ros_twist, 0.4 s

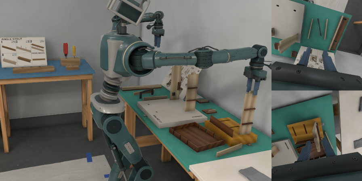R 580 -456 287, 0 0 -100, -1 -100 0, 36. L 399 330 394, 0 0 -100, 0 100 0, 36. Base. Camera -489 -1543 744, 35 88 -32, 93 -35 3

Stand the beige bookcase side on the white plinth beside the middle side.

right_twist: {linear: {x: 0.001, y: -0.001, z: -0.097}, angular: {x: 0.00, y: 0.00, z: 0.00}}
right_gripper: {position: 0.036}
left_twist: {linear: {x: 0.000, y: 0.000, z: 0.000}, angular: {x: 0.00, y: 0.00, z: 0.00}}
left_gripper: {position: 0.036}
cmd_vel: {linear: {x: 0.000, y: 0.000}, angular: {z: 0.000}}
